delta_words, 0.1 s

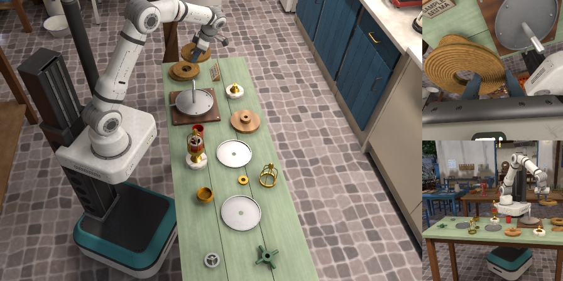R -66 1018 1344, -41 91 6, -13 1 -99, 45. Base. Camera 1239, 1 77 64, 100 -1 0

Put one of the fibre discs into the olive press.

R left 1 down 1 near 35 tipaway 0 close 10
